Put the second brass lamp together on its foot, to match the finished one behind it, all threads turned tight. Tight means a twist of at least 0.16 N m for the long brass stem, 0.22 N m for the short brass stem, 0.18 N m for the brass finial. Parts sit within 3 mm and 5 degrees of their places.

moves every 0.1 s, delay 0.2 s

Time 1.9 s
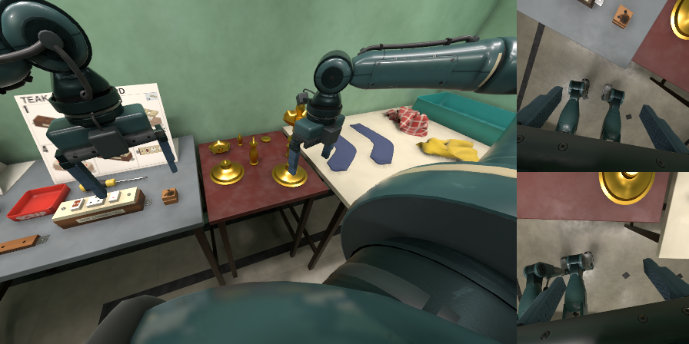C544 R535574338500600501584500554110e604512308 L445558307500600500584500554110e395515251

hold
R500498500 L500498500
R500493500e500493500 L500493500e500493500
R500486500e500485500 L500486500e500486500
R500480500e500479500 L500480500e500480500
R500475500e500477499 L500475500e501477500
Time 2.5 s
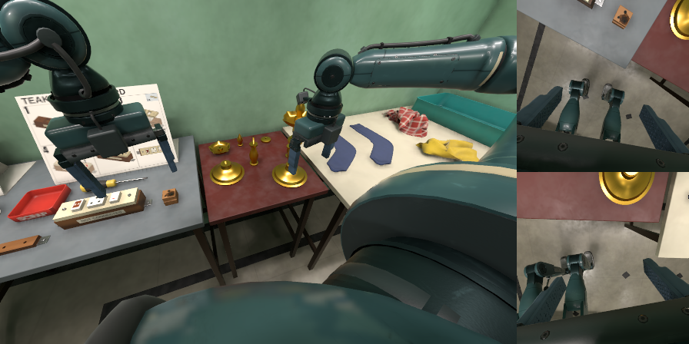C544 R535572338500600501584500554110e604512307 L445557307500600500584500554110e395514251

R500474500e500478499 L500474500e501477500
R500477500e500479500 L500477500e500479500
R500480500e500479500 L500480500e500479500
R500480500e500479500 L500480500e500479500
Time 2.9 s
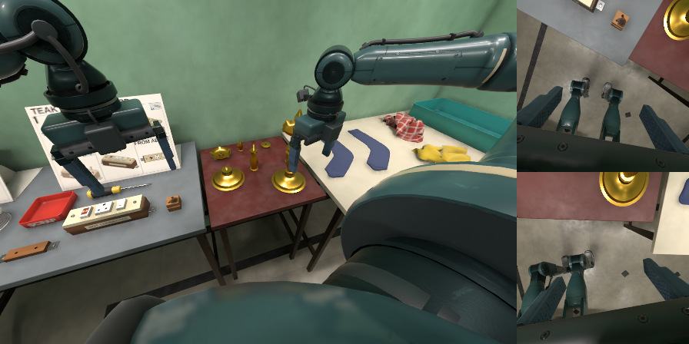C543 R534572339500600501584500554110e603512308 L444557308500600500584500554110e395515252

R500479500e500480500 L500479500e500479500
R500479500e500480500 L500479500e500479500
R500480500e500480500 L500480500e500480500
R500481500e500480500 L500481500e500480500
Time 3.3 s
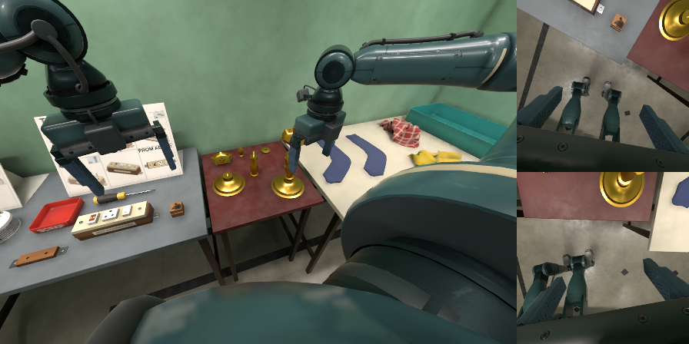C543 R534572340500600501584500554110e603511309 L444557309500600500584500555110e395514253

R500481500e500480500 L500480500e500480500
R500481500e500480500 L500481500e500481500
R500482500e500481500 L500481500e500481500
R500483500e500482501 L500484500e499482500
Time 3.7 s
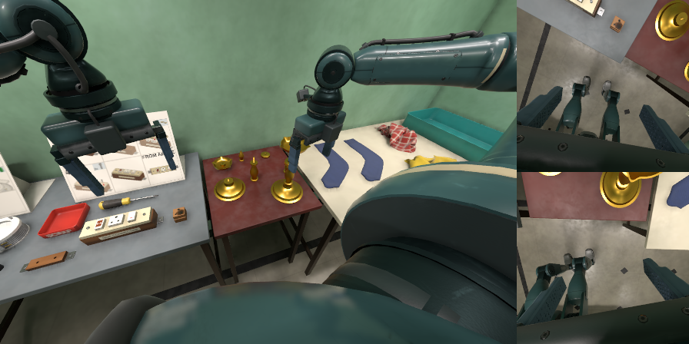C543 R533572339500600501584500554110e602511308 L443556308500600500584500554110e394514252

R500488500e500484501 L500488500e499484500
Re500491501
hold
R500500500
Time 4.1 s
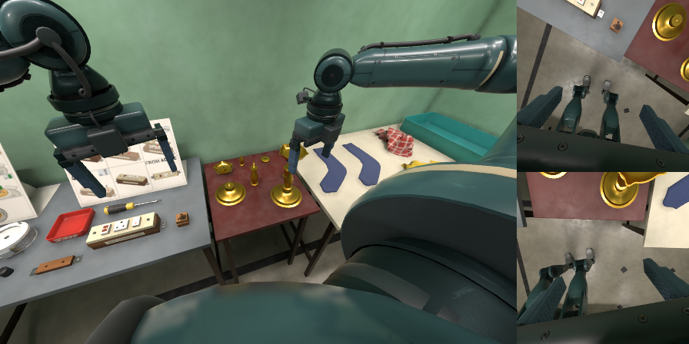C542 R535574339500600501584500554110e604513309 L446559308500600500584500554110e396516253

L500499500
hold
hold
B500498504
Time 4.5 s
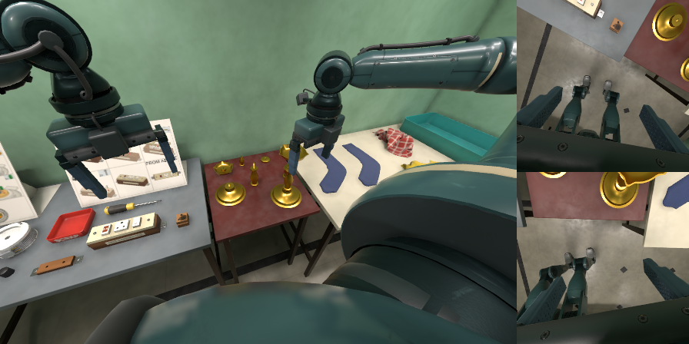C542 R535575339500600501584500554110e604513309 L446559308500600500584500554110e396516252

B501493512
B501488522
B502483531
B502479539
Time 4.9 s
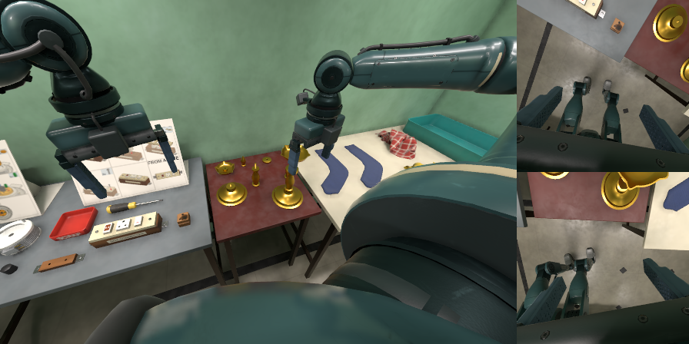C542 R535575340500600501584500554110e604513309 L445559308500600500584500555110e396516253

B503474547
B503471553
B504468559
B504466563
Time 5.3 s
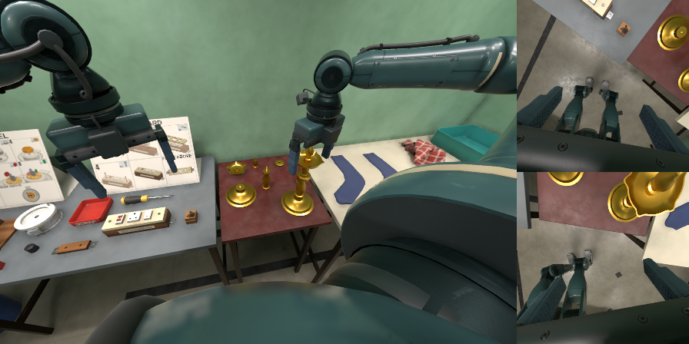C543 R538574340500600501583500555110e607512308 L449558308500600500583500556110e399515252

B505463567
B505462569
B505462571
B505462571
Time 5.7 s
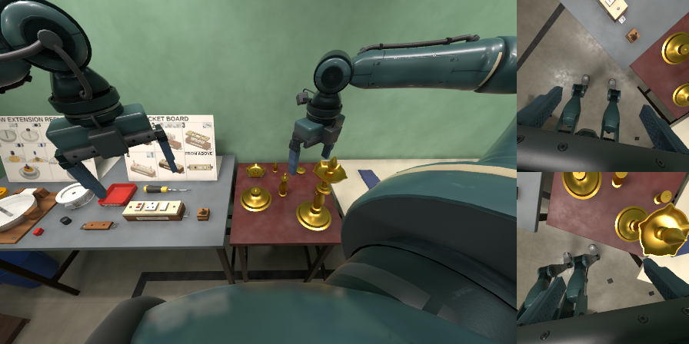C543 R535580344500600501583500556110e606518312 L447565311500600500582500557110e398521255

B505462569
B505464566
B505466562
B504469557
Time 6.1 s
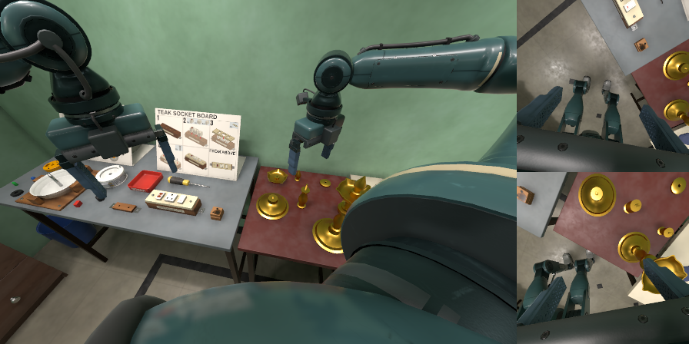C543 R533574345500600501581500559110e604512319 L446559309500600500581500559110e400515250

B503472551
B503476545
B502480538
B502485529
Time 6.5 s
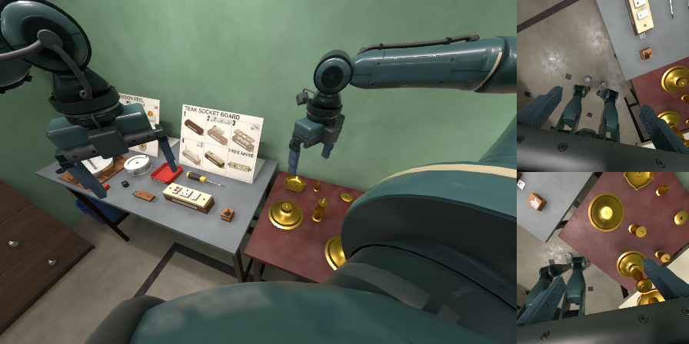C543 R531577340500600501583500556110e601515309 L442562308500600500583500556110e393518252

B501489520
B500494510
hold
hold
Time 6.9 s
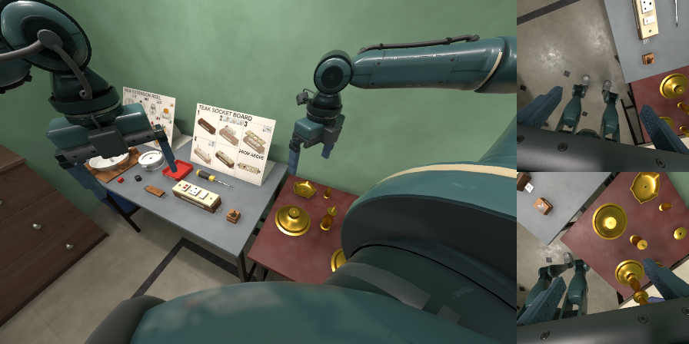C543 R533575340500600501584500554110e602513310 L444560309500600500584500555110e394516253

hold
hold
hold
hold
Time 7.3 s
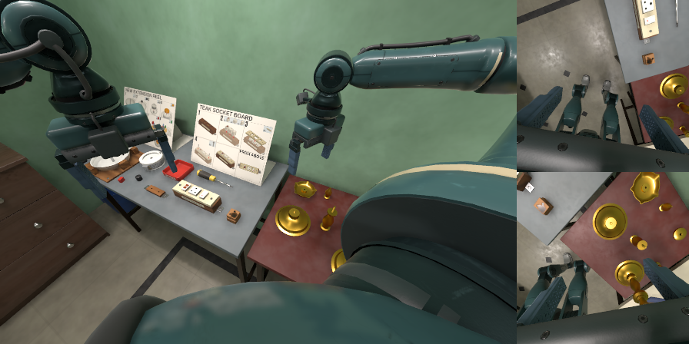C543 R533575340500600501584500554110e602514310 L444560309500600500584500554110e394516253

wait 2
R501502501500499500500
R503504503500498500500e501501499
R505507505500496501500e501501498
R507509507500494501500e503502497
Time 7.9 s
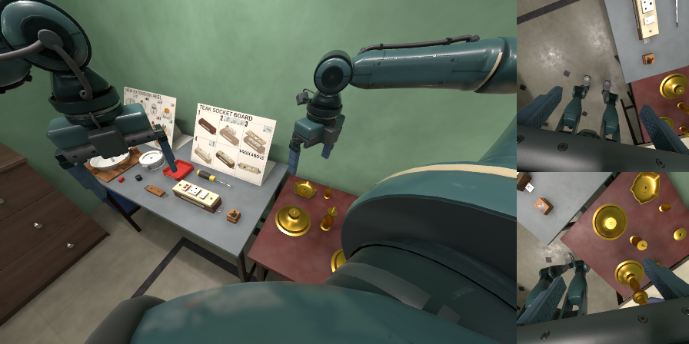C543 R533576340500600501584500554110e602514310 L444560309500600500584500554110e394516253

R510512508500492501500e504503496
R512515509501491500500e505504496
R514518510501489500500e506504495
R516521510501488501500e507506494
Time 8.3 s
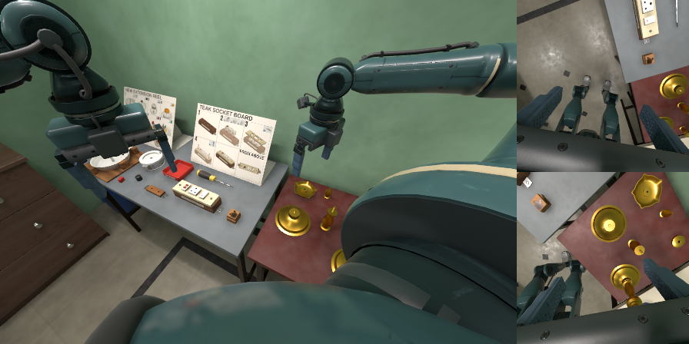C543 R536579343498600501579501561110e604515308 L444560309500600500584500554110e394516253

R518524509501486501500
R520526509501485500500
R522528508501484500500e506508494
R522529506500482500500e507510494
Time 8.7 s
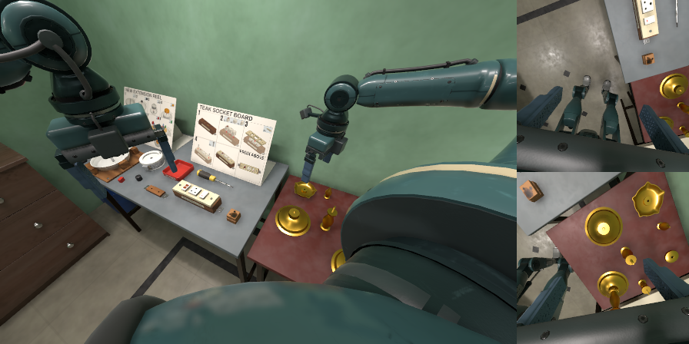C543 R543588347497600502567501574110e606517306 L444560309500600500584500554110e394516253

R522530504500481500500e506510495
R522531502501481499500e506509495
R522532500501481499500e506510495
R521531498500481499500e505510496
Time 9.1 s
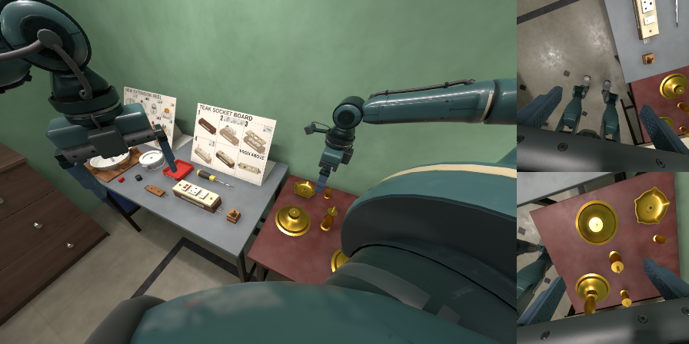C543 R552600349497600501546500589110e609521304 L444560309500600500584500554110e394516253

R520530496500481499500e504508496
R518528494500482499500e504508496
R517526494500483499500e504508496
R514523494500484499500e503508498
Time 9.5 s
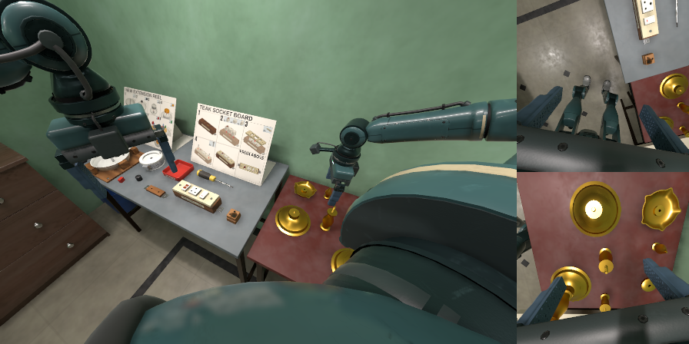C543 R561614349498600501520499598110e611525302 L444560309500600500584500554110e394516253

R512520493499486499500e502507499
R510516494499488499500e501505499
R508514495500490499500e501504499
R506510496500493499500e501503499
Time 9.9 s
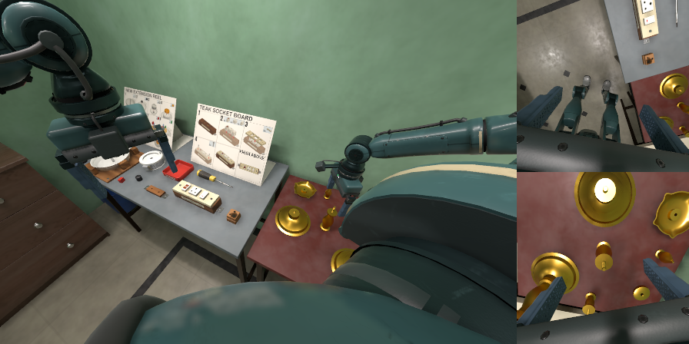C543 R567624346499600501497499600110e612528301 L444560309500600500584500554110e394516253

R503505498500496500500e501501499
hold
hold
hold
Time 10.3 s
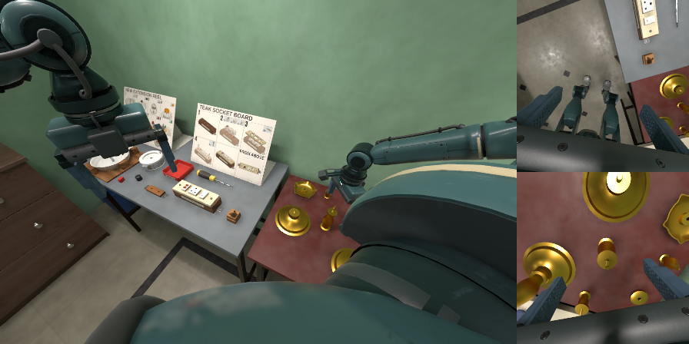C543 R570628344500600500486500599110e612529301 L444560309500600500584500554110e394516253

R499513504501500500460
R498527507501500500460
R498538506501500500460
R499540502501500500464
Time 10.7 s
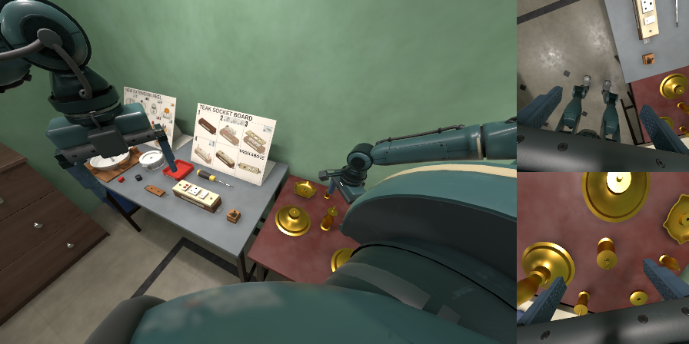C543 R570630345500600501485499599105e612530302 L444560309500600500584500554110e394516253

R500538500
R500531500
R500518500
R500506500
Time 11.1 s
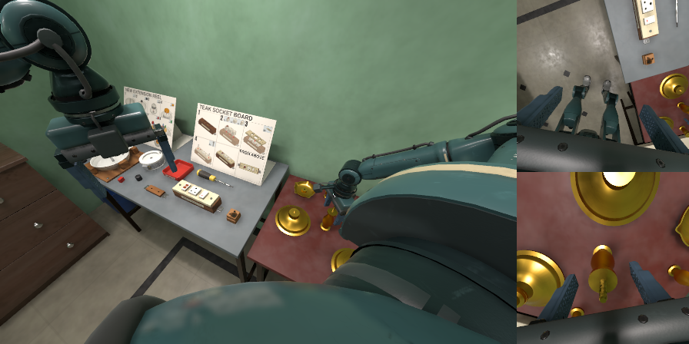C543 R570646347500600502485498599069e609539308 L444560309500600500584500554110e394516253

hold
hold
R500500500500500500463
hold
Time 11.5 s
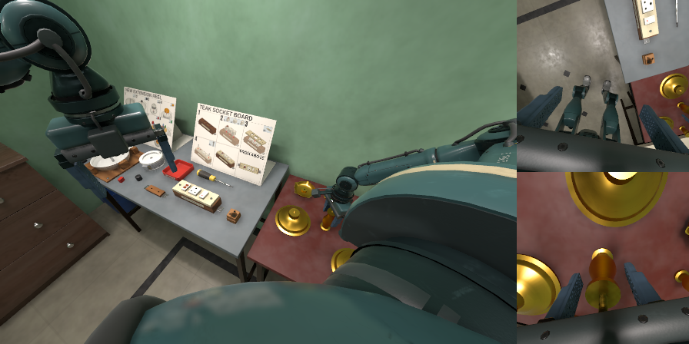C543 R570650347500600502485498599060e608542309 L444560309500600500584500554110e394516253

hold
hold
hold
hold
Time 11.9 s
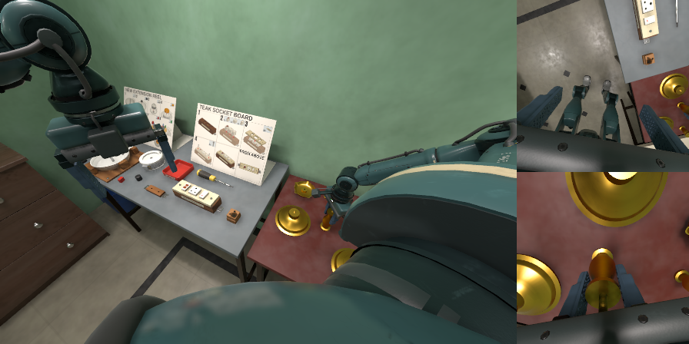C543 R570650347500600502485498599035e608542309 L444560309500600500584500554110e394516253

R499498500
R495487501500494500500
R488475503500488500500
R477466507500484500500
R468464508500482500500
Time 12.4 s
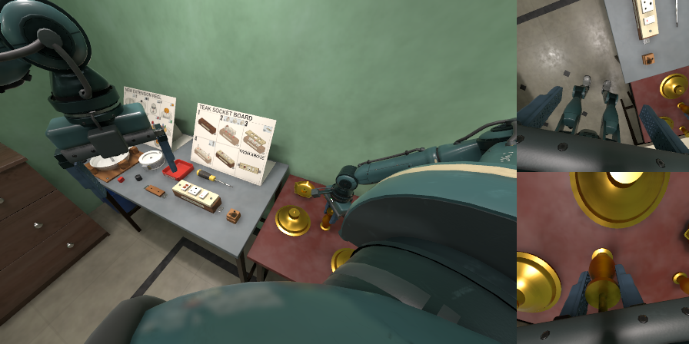C543 R568648346500600501480499598035e608542309 L444560309500600500584500554110e394516253

R461467510500481500500
R458472510500482500500
R456476510500481500500
R457479510501482500500
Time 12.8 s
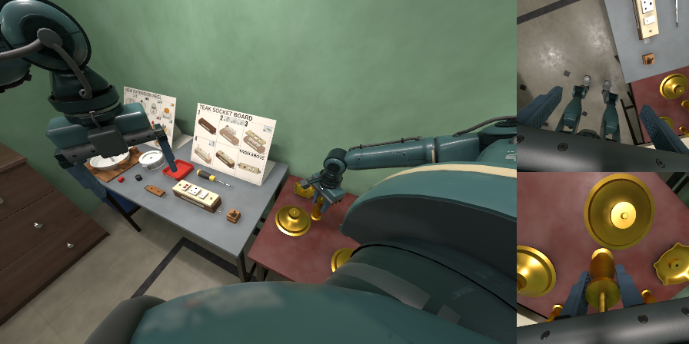C543 R555635350500600501456500590035e607542310 L444560309500600500584500554110e394516253

R465487509501485501500
R475496506500488501500
R488500503500493500500
hold
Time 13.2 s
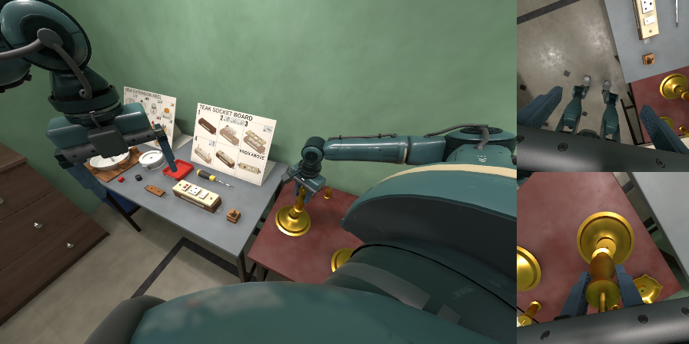C543 R539629354500600501436499576035e601550316 L444560309500600500584500554110e394516253

hold
hold
hold
R500498499
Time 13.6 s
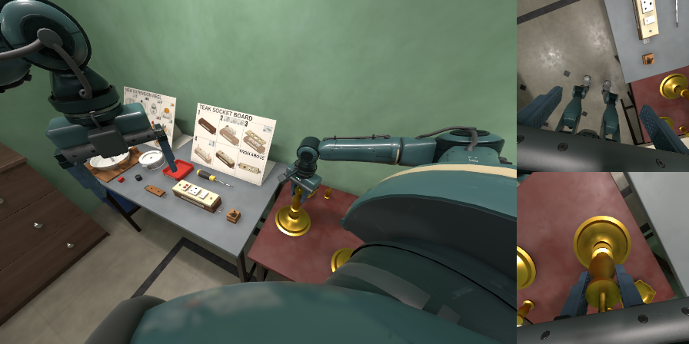C543 R537629354500600501432499574035e599552318 L444560309500600500584500554110e394516253

R500500499
R500502499
R500503500
R500503500
R499503500
R499503499
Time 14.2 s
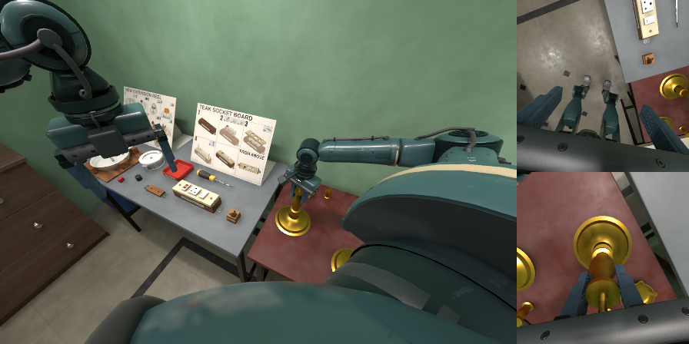C543 R537631354500600501433499574035e599553318 L444560309500600500584500554110e394516253

R500502499
R500502499e498498502
R500503500
R500502500
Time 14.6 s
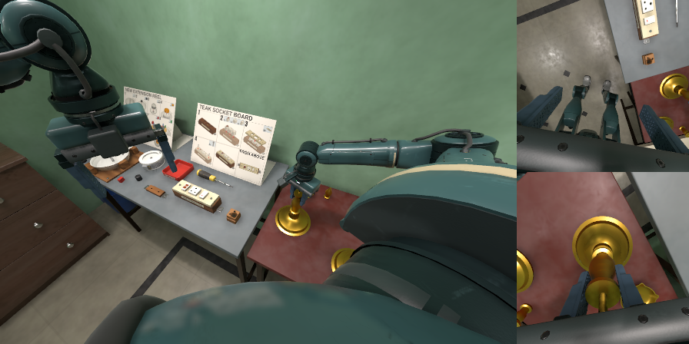C543 R537633354500600501433499574035e598553318 L444560309500600500584500554110e394516253

R500501500
R500497500
hold
hold
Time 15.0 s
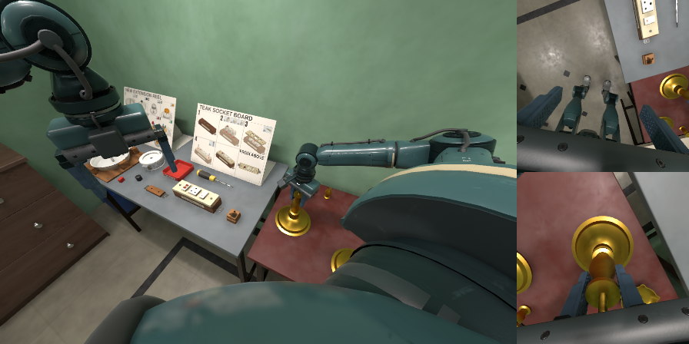C543 R537635354500600501433499574035e598553319 L444560309500600500584500554110e394516253

hold
hold
hold
R500497500500523500500
R500497500500546500500
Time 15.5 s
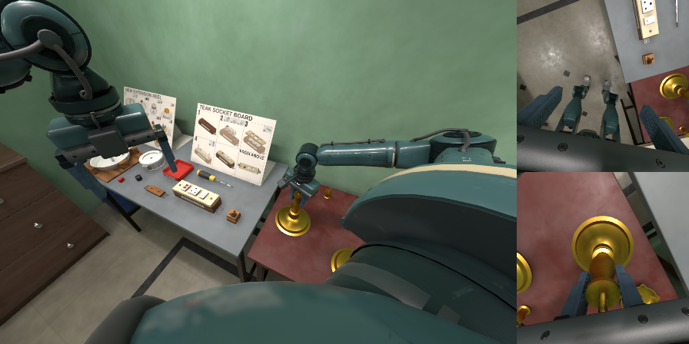C543 R537634354500600501433499574035e598553319 L444560309500600500584500554110e394516253

R500497500500556500500
R500497500500556500500
R500497500500557500500
R500497500500557501500
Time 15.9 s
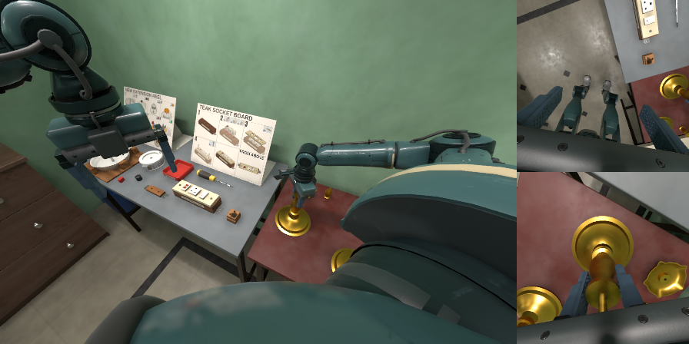C543 R537634354500600501488499599035e598554319 L444560309500600500584500554110e394516253

R500497500500557501500
R500497500500557500500
R501497500500557500500
R501497500500557500500
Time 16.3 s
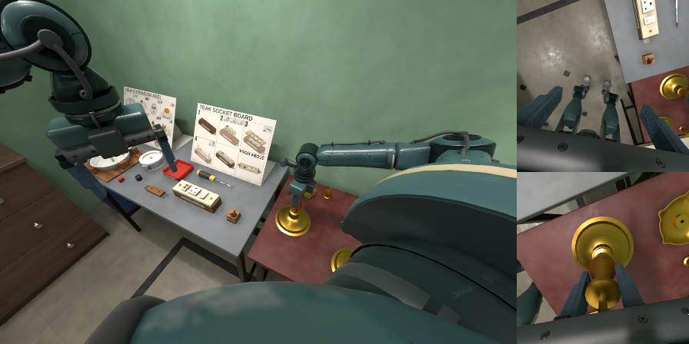C543 R537635354500600501572499569035e598555318 L444560309500600500584500554110e394516253

R501497500500557500500e500499500
R500497500500557500500
R500497499500557500500
R500497499500558500500
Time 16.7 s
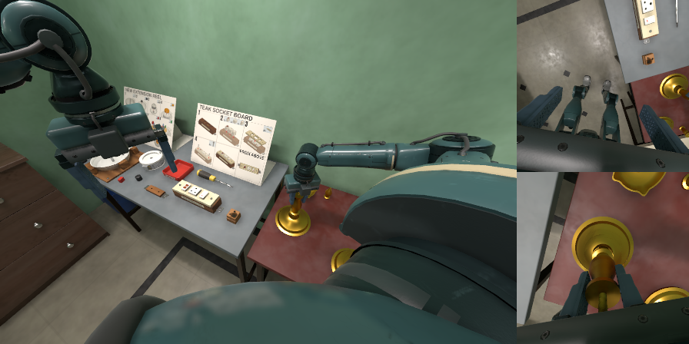C543 R537635354500600501600500495035e598555318 L444560309500600500584500554110e394516253

R500497499500557500500
R500497499500557500500
R500497499500557500500e500497501
R500497499501557500500
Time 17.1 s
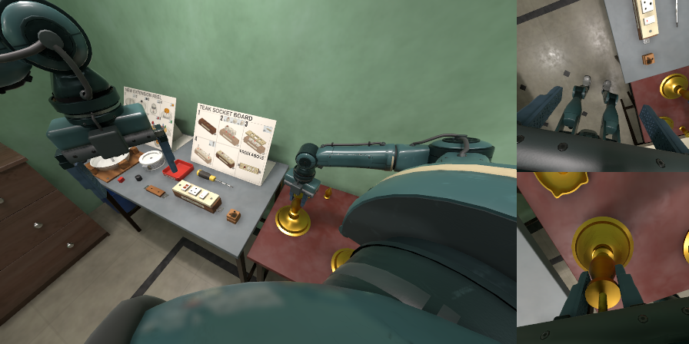C543 R537635354500600501572500430035e598556318 L444560309500600500584500554110e394516253

R500497499501557500500
R500497499501553500500
R500497499500534500500
R500497499500514500500
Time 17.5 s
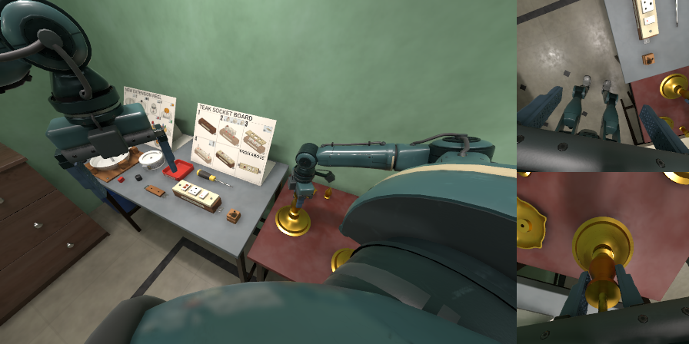C543 R537635354500600501498501400035e598556318 L444560309500600500584500554110e394516253

hold
hold
R500500499501499500511
hold
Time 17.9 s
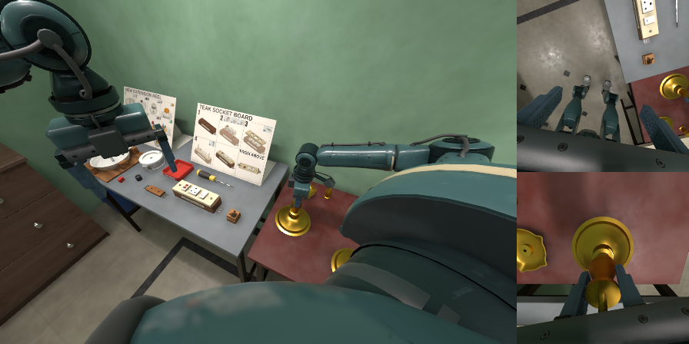C543 R537635354500600500477500403035e598556318 L444560309500600500584500554110e394516253

hold
R500500500500500500500
R500500500500496500500
R500500500500477500500
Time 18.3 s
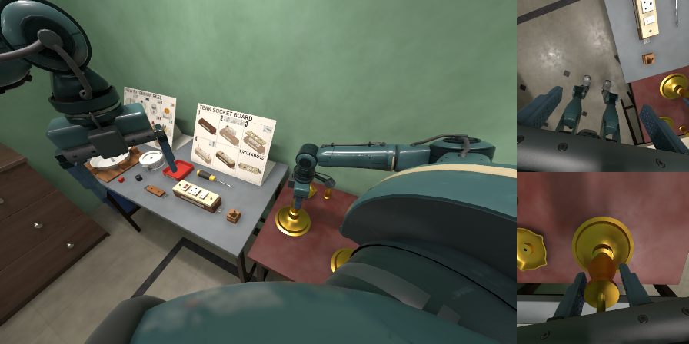C543 R537635354500600501477501403046e598556318 L444560309500600500584500554110e394516253

R500500500500456500500
R500500500500445500500
R500500500500443500500
R500500500500442500500
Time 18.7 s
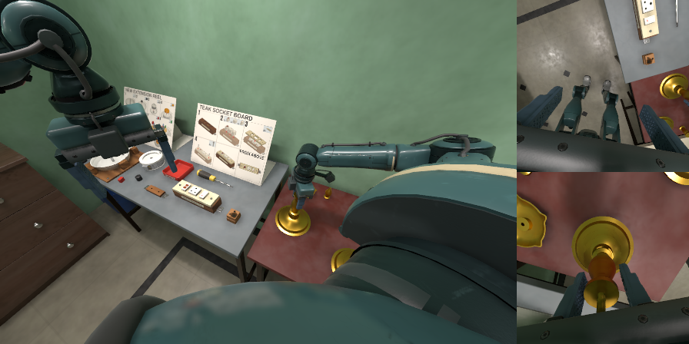C543 R537635354500600501519501402046e598556318 L444560309500600500584500554110e394516253

R500500500500442499500
R500500500500443499500
R500500500499443500500
R500500500499443500500
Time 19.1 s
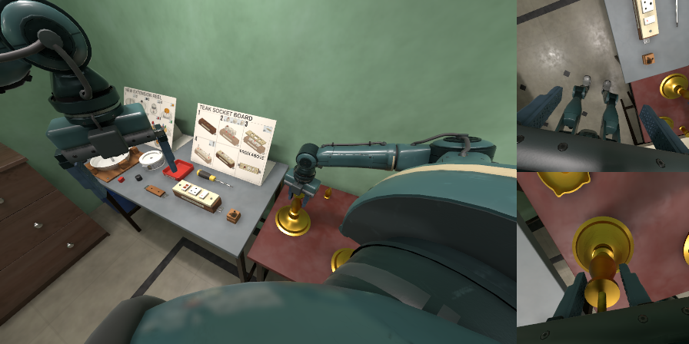C543 R537634354500600501585501448046e598555318 L444560309500600500584500554110e394516253

R500500500500442500500e499496502
R500500500500442500500
R501500500500442500500
R501500500500443500500
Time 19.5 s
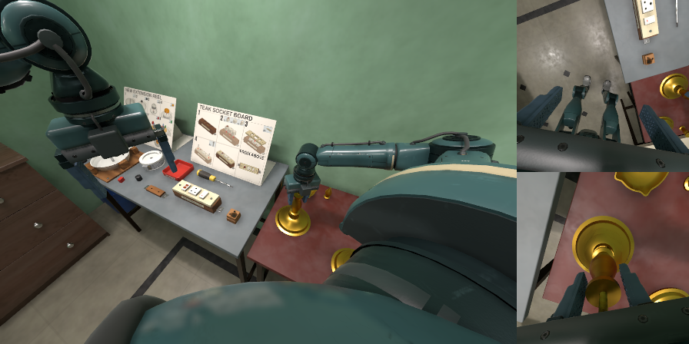C543 R537635354500600501596500528046e598555318 L444560309500600500584500554110e394516253

R500500500500443500500
R500500500500442500500
R500500500501442500500
R500500500501442500500
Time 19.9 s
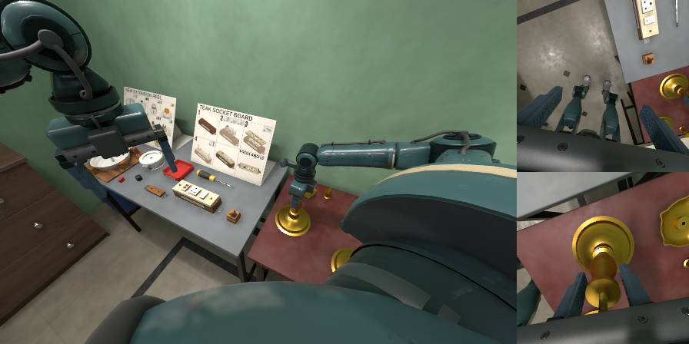C543 R537635354500600500545500590046e598554318 L444560309500600500584500554110e394516253

R500500500500442499500
R500500500500443499500
R500500500500443500500
R500500500500442500500
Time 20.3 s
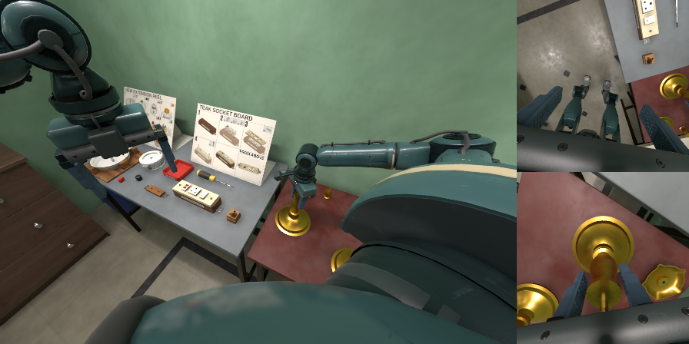C543 R537635354500600501463499593046e598554319 L444560309500600500584500554110e394516253

R500500500500442500500e499496502
R500500500500443500500
R500499501500447500500
R500500500500465500500
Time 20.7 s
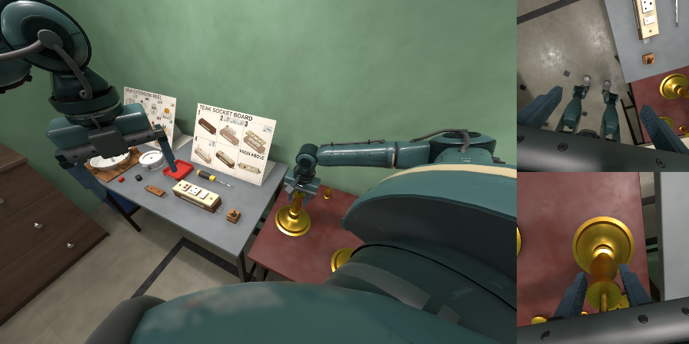C543 R537635354500600501403500526046e598553319 L444560309500600500584500554110e394516253

hold
R500500500500498500500
R500500500
R500500500500500500476
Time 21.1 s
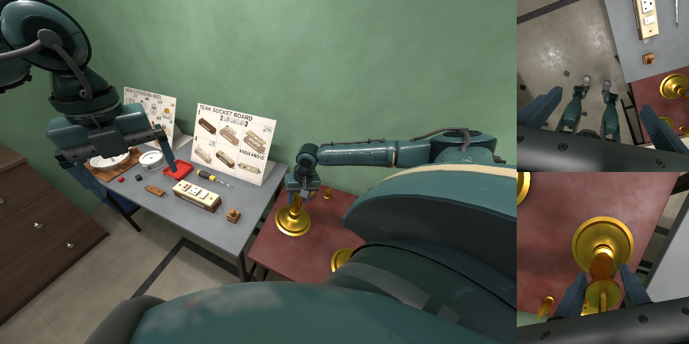C543 R537635354500600501400500495046e598553319 L444560309500600500584500554110e394516253

hold
hold
hold
R500500500500504500500
R500500500500523500500
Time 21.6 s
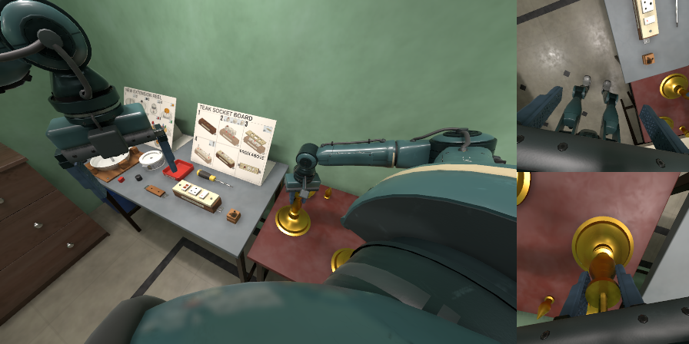C543 R537635354500600501400500495036e598553319 L444560309500600500584500554110e394516253

R500500500500544500500
R500500500500555500500
R500500500500558500500
R500500500500558500500
